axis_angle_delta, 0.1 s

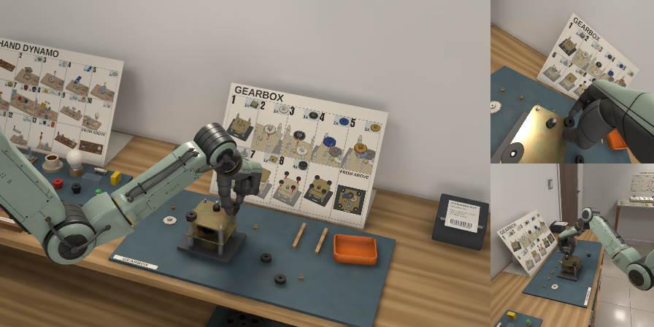R 553 -388 980, 1 0 -100, 96 -29 1, 15, tips 19 33 148, 21 80 150, 8 54 75, -13 51 68. Camera -777 -712 1944, 83 19 -53, 25 -97 4

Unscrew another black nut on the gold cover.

position: 0.0 0.1 0.2; rotation: -0.02 0.02 -1.00 17.8; gripper: 1.5; thumb: 0.0 0.0 0.0; index: 0.0 0.0 0.0; middle: 0.0 -0.1 0.5; ring: 0.0 -0.1 0.4
